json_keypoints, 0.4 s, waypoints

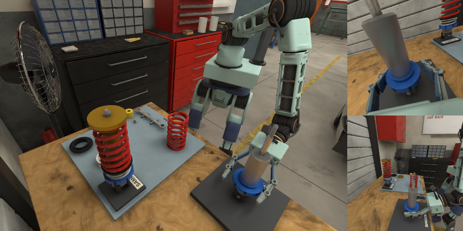R 622 226 87, 89 -26 -36, -28 -96 -1, 94. Base. Camera 993 166 552, -73 -35 -59, -47 88 5
{"arm": {"points": [514.7, 257.1, 130.0, 638.3, 280.5, 87.1, 605.8, 171.0, 85.9]}, "base": [0.0, 0.0, 0.000]}

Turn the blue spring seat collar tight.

{"arm": {"points": [553.1, 258.2, 129.6, 676.7, 280.9, 87.1, 644.3, 172.6, 85.5]}}
